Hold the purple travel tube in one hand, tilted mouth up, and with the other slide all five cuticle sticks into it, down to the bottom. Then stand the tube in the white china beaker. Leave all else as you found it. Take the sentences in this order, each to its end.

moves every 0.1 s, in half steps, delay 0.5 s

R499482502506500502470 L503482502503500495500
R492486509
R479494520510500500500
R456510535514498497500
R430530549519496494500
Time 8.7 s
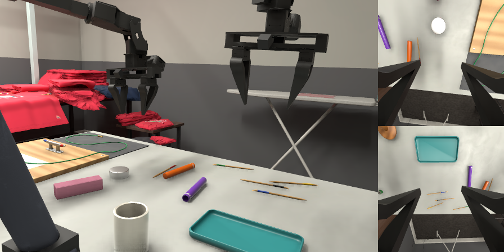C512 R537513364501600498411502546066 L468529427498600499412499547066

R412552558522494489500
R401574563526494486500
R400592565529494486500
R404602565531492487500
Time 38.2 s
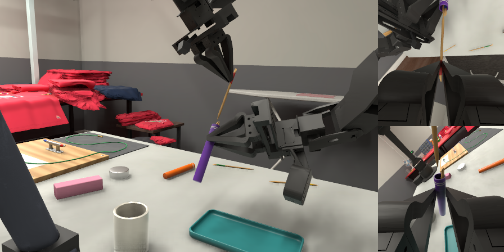C512 R511526368406521526534560573014 L523504382559580515446525580003

L481508468
L483504469
L485500473
L487492477
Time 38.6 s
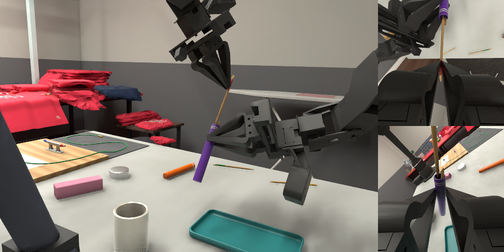C512 R511526368406521526534560573014 L521507380559580514446526580003

L488486482
L492478487
hold
L496464495
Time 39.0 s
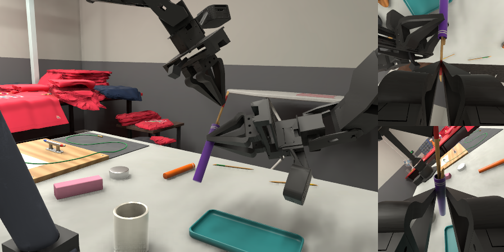C512 R511526368406521526534560573014 L519514375559580515446526580003

hold
L497462498498500492513
L498462496
L499458497498500492517
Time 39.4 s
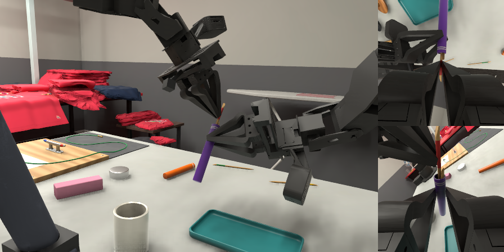C512 R511526368406521526534560573014 L517519372559580514446525580003

L500446507495496489500
L501436520491488489500
L504440544484474489500
L507450571475458490500
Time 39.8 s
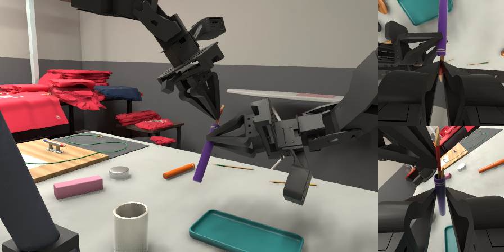C512 R511526368406521526534560573014 L517519372559580515446525580010

L513466594464440490500
L519484610456426489500
L524510616448414491500
L528526619444408490500
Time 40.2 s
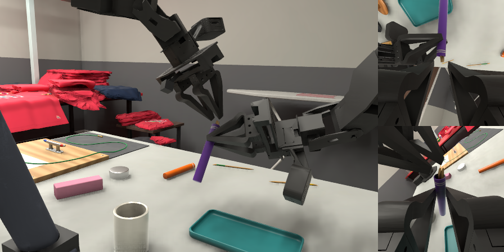C512 R511526368406521526534560573014 L516519373558580514444527578022

L531534618441402491500
L532538616439400490500
L534542613439400490500
L535544611439402490500
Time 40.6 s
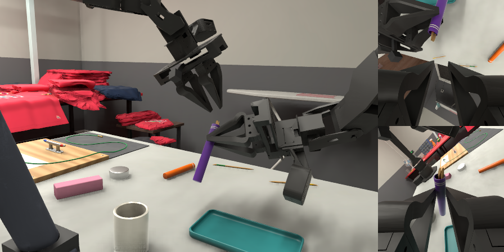C512 R511526368406521526534560573014 L517517384556581517426539555022

L535548604442406489500
L535548597444410490500
L534548584448414491500
L532544573451420490500
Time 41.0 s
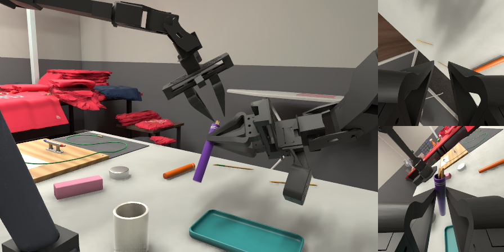C512 R511526368406521526534560573014 L521527404547587517414549488022

L529538561458430491500
L523528547465444491500
L517514536477460491500
L513500523486474493500
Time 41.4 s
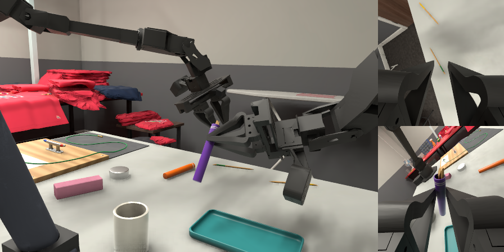C512 R511526368406521526534560573014 L525538418541590513433540437022

L511486512493486493500
L510478507
hold
hold
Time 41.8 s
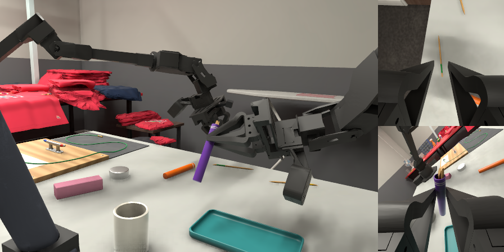C512 R511526368406521526534560573014 L528549427539592506466520408022

L507472507503498492500
L507478505
L503504502505500493500
L501530498504500498500
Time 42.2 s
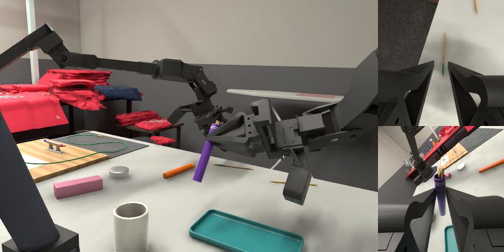C512 R511526368406521526534560573014 L529552429538592504476514404022

L501538496
L505536493
L505532489
L507518490
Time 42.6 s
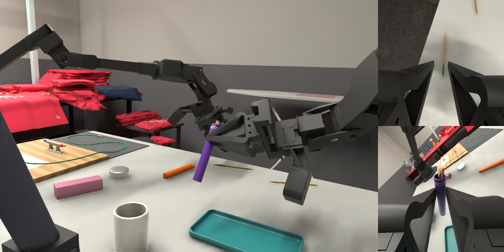C512 R511526368406521526534560573014 L529553430539592504476514404022

L508504491
L507498493499502497477
hold
L506498495
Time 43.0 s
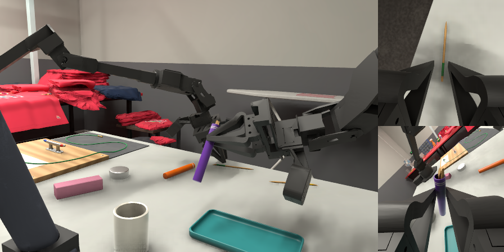C512 R511526368406521526534560573014 L528561430538592505477515404022

L506496499502502497500
hold
hold
hold
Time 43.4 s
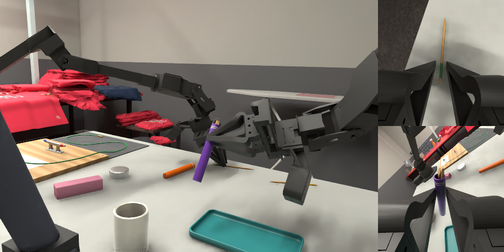C512 R511526368406521526534560573014 L528563429539592505477515404012

L508458498505504493500
L511420498508508491500
L510394490517522492500
L505368479526536494500
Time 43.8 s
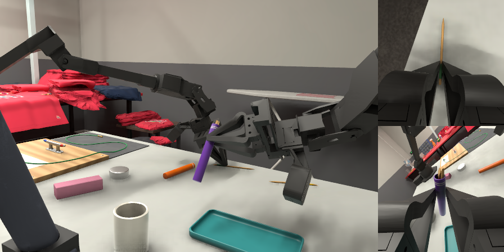C512 R511526368406521526534560573014 L529563429539592505477515404003

L506344463537556492500
L503336449548572494500
L503334436555584494500
L500332430561592496500
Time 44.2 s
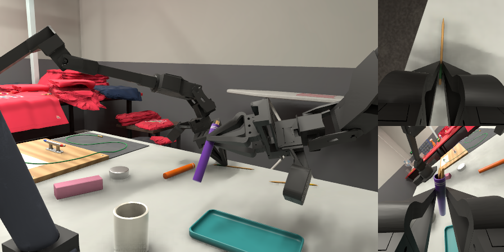C512 R511526368406521526534560573014 L528563429539592505475516404003

L496332422563596497500
L492334417564598495500
L487336413564598495500
L485340409564598495500
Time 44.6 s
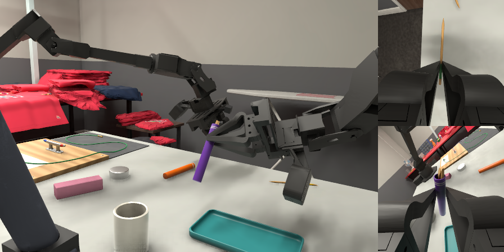C512 R511526368406521526534560573014 L528547424540591510447532421003

L486344408562594494500
L487352409559592495500
L489356410556586492500
L488362414554580491500
